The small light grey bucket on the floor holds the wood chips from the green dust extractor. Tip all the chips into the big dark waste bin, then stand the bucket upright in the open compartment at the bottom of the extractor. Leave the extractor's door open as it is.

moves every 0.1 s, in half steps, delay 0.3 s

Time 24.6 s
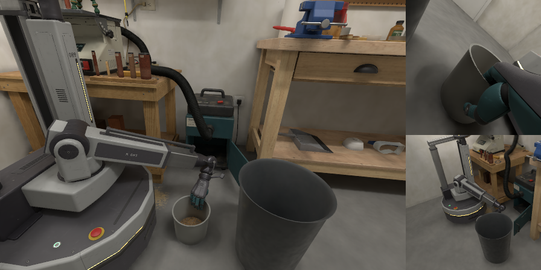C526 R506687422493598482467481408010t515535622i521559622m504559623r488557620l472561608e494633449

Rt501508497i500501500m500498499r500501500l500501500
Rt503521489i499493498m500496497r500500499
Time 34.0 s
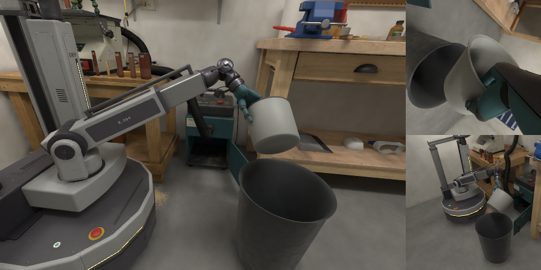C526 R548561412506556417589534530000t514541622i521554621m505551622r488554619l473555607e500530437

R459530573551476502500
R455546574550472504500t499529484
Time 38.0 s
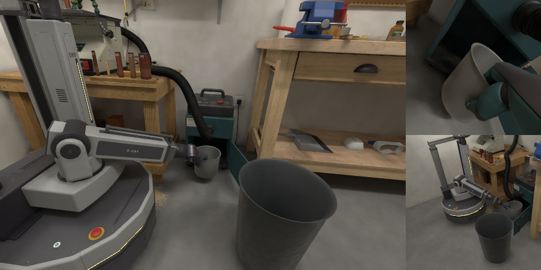C526 R502670489510598514540483590000t516542621i521558622m504551623r487552619l473555607e469617444

R489500580502504499500
R486502578i498485494l500501500
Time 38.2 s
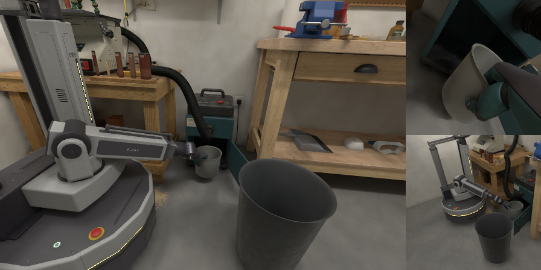C526 R502671493510599513544484588000t515542621i520558622m504551622r487552619l473555607e468617449

R484502579
R484504579501496497500
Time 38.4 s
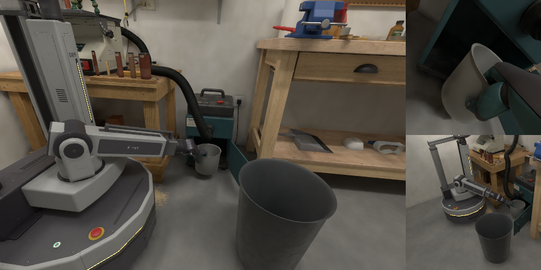C526 R502671502510599512546485588000t516542621i523557622m504551622r487552619l473554607e467617457

R489504580501492497500
R497502579502490499500
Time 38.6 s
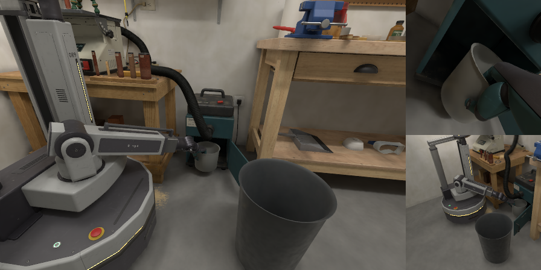C526 R500671511510599512547484587000t516542621i523557622m504551622r487552619l474555607e467618465

R504502575503488501500
R509502564502488499500
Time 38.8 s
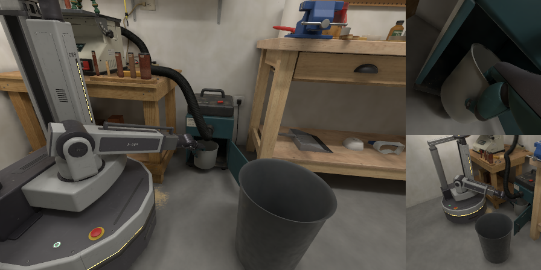C526 R499672520511599512546484588000t516542621i523557622m504551623r487552619l474556607e466619472

R510504549504490499500
R508506537504492499500
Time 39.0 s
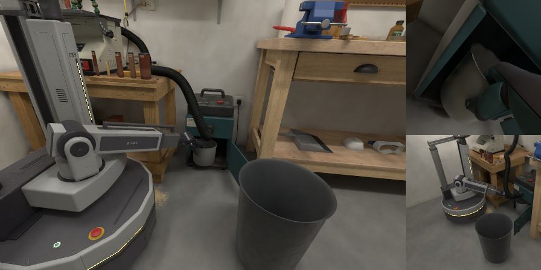C526 R498672528510599512542484589000t516542621i523557622m504551623r487552619l474556607e467619480

R506510523502494499500
R504512511500496500500
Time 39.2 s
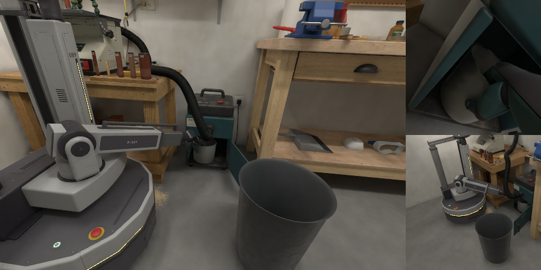C526 R499673536510599513538484591000t516542621i523557622m504551623r487552619l474556607e470620486

R501510504
Ri497484494m501494497r502493497l500503501
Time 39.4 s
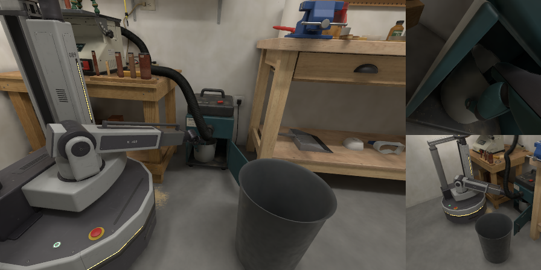C526 R500674540509599514535484592000t516542621i523557622m504551623r487552619l474556607e472621490

R500504500
hold
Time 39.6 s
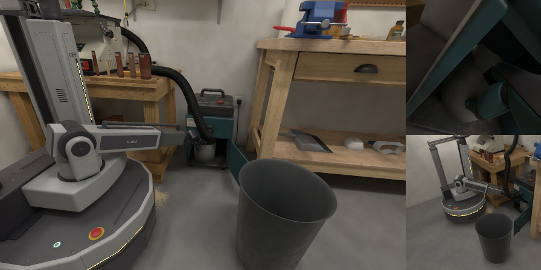C526 R501675541509599514534484593000t516542621i523557622m504551623r487552619l473556607e473622491

Ri499483493m500493496r501494497l499498500
Rt499519491i500488496m500495497
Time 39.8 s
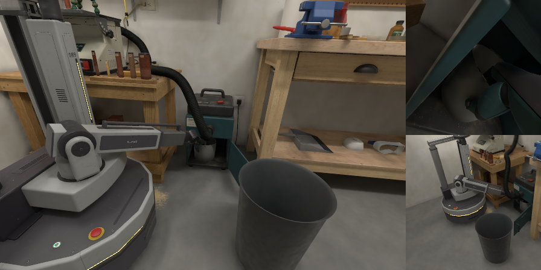C526 R501675542509599514534484593000t516542621i522557621m505551623r488552619l473557607e473623491

Rt498504500i501513502m499510502r500499499l499500500
Rt495469506i502541498m498541503r498520503l497511501
Rt500434494i501564484m499566491r498554497l494537495
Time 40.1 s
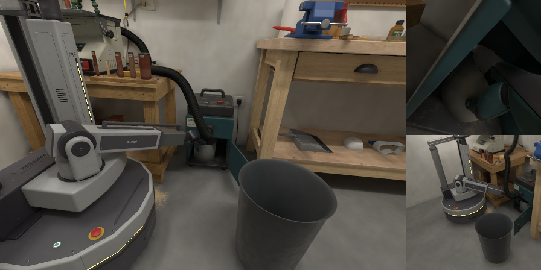C526 R501675542509599514534484593000t516542621i521557621m505551622r488552619l473557608e473623491

Rt501432486i499556478m500566479r499569485l495555480
Rt500455482i498534479m501539480r501556478l496550472
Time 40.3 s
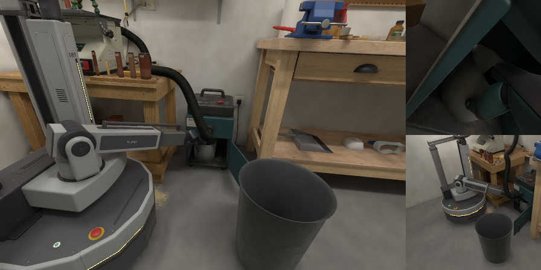C526 R501675542509599514534484593003t516542622i522563623m504557624r488554619l472557608e473623491

Rt500477485i499513489m501514489l500529477
Ri500505495m500506494l502511488
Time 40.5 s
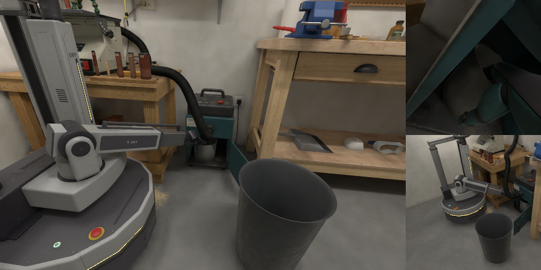C526 R501676542509599514534484593093t514498625i523608615m503603621r486589621l468581607e473623491

Rr500504497l502505493
Rt500498498m500503498
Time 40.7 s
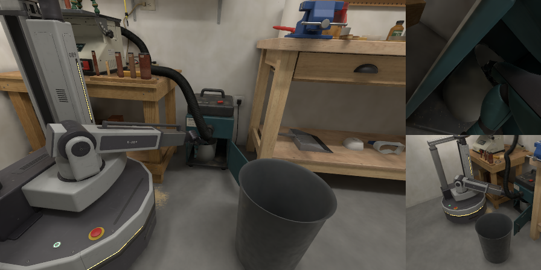C526 R501676542509599514534484593093t513470612i521628602m504628607r487626605l466615587e473623491

R497494492
R490484478503504501500l501500500
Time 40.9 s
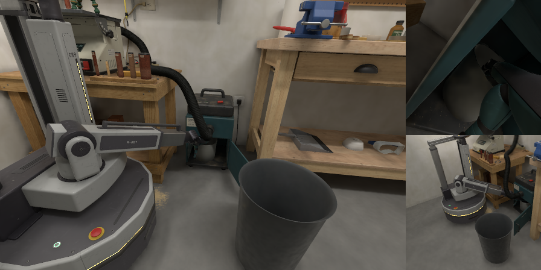C526 R501676542509599514534484593093t515464607i521630599m504630604r487631600l467621581e473623491

R487476460504506501500
R485472448502506499500
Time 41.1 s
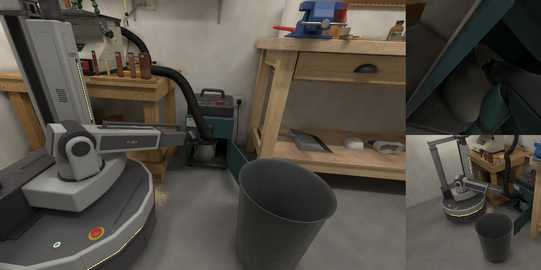C526 R501676542509599514534484593093t515463606i521631599m504632603r487632599l468623577e473623491

R480470439500506500500
R473468433
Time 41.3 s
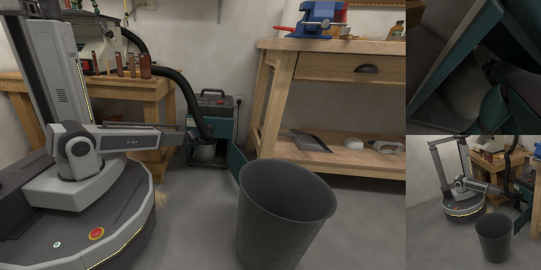C526 R499674539509598515535483592093t514463605i521631599m504632603r487633599l468623577e472622489

R470466430498498501500
R470464430498494501500
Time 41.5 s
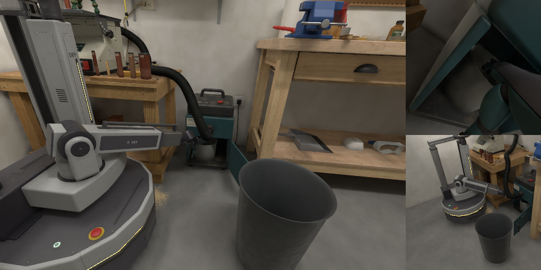C526 R498671533510598515537482591093t514463605i521631599m504632603r487633599l469623578e469619483

R476466428498488501500
R483472424499480503500
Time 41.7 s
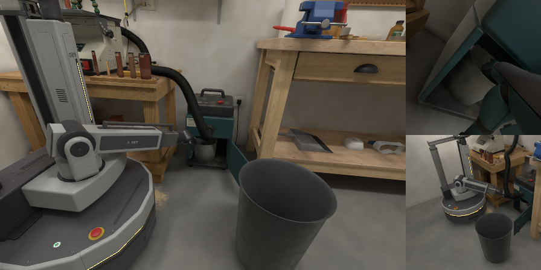C526 R494667525510598515538482591093t514463605i521631599m504632603r487633599l469623578e465616477

R490478421498476507500
R497486423497474509500
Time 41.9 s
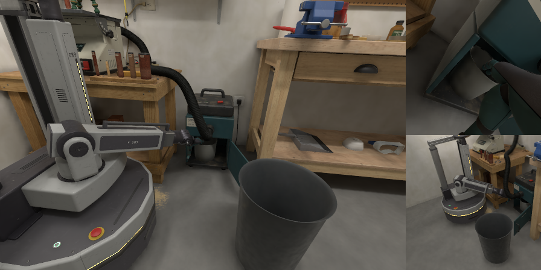C526 R491663517510598515535482592093t514463605i522631599m504632603r487633599l469623578e462613469

R504492429495474510500
R506494437495478510500
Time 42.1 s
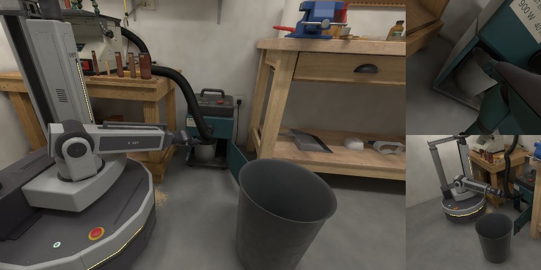C526 R489660509508599515528483594093t514463605i522631599m504632603r487633599l469623578e461610462

R505494447497484509500
R507494458498488507500
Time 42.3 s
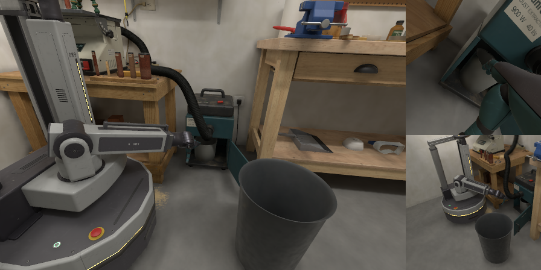C526 R488659501503599515519485597093t514463605i522631599m504632603r487633599l469623578e464608454

R506496473497492503500
R502498489
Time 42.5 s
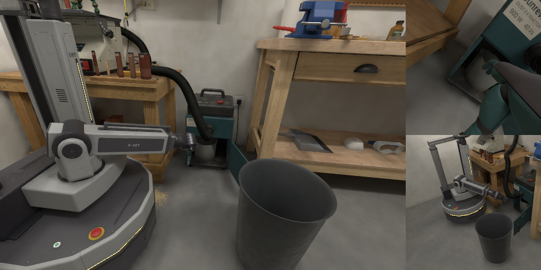C526 R489658494499599513513487598093t514463605i522631599m504632603r487633599l469623578e467607449

R501500497
hold
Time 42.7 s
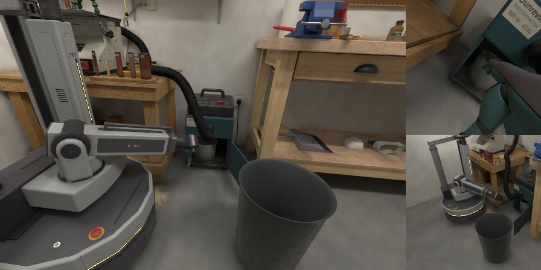C526 R489658490496599513509488599093t514463605i522631599m504632603r487633599l469623578e470606446

hold
hold
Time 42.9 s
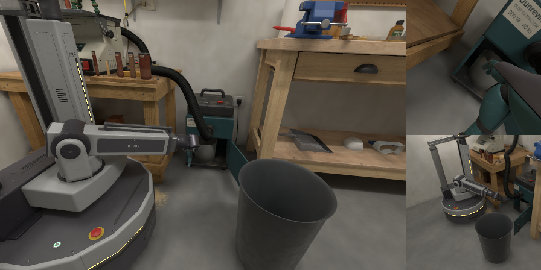C526 R489658489496599512508488599093t514463605i522631599m504632603r487633599l469623578e470606445

hold
hold
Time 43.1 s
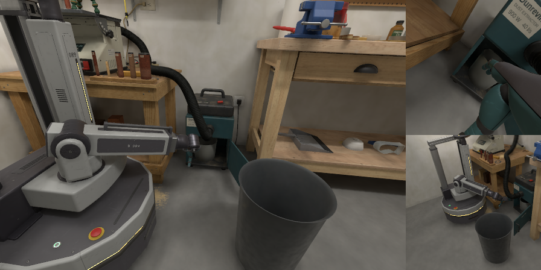C526 R489658489496599512508489599093t514463605i522631599m504632603r487633599l469623578e471606445

hold
hold
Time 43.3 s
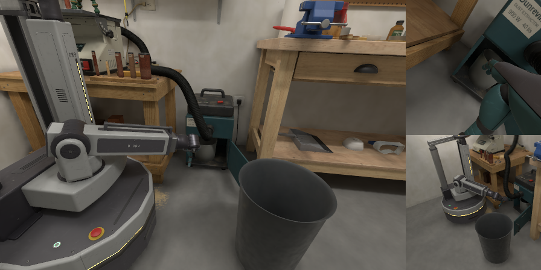C526 R489658489496599512508489599093t514463605i522631599m504632603r487633599l469623578e471606445

hold
hold
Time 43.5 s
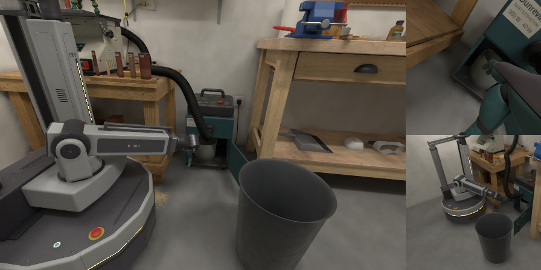C526 R489658489496599512508489599093t514463605i522631599m504632603r487633599l469623578e471606445

done
